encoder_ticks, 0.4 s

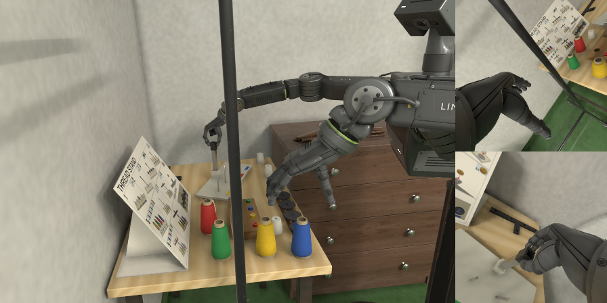R joints 92 28 -104 47 80 -48 31, 741 -262 168, 2 -2 -100, 100 -8 2, 23, tips 13 21 105, 20 57 105, 5 56 106, -8 35 47, -18 35 43. L joints 52 118 -41 127 100 -56 20, 369 422 317, 0 0 -100, -100 0 0, 81, tips 13 10 103, 18 -89 104, 3 -90 105, -11 -90 102, -24 -88 86. Torso joints 680. Base. Camera 358 949 605, 24 -90 -35, -97 -24 -6
3092,2363,866,2582,2959,1505,2406,23,13,21,105,20,57,105,5,56,106,-8,35,47,-18,35,43,2644,3388,1586,3488,3191,1406,2274,81,13,10,103,18,-89,104,3,-90,105,-11,-90,102,-24,-88,86,680,0,0,2048

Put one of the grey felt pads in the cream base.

3133,2397,863,2671,2934,1466,2460,64,12,0,105,20,78,106,5,78,106,-8,34,52,-18,33,47,2644,3389,1586,3488,3191,1406,2274,81,13,10,103,18,-89,104,3,-89,105,-11,-90,102,-24,-88,86,680,0,0,2048
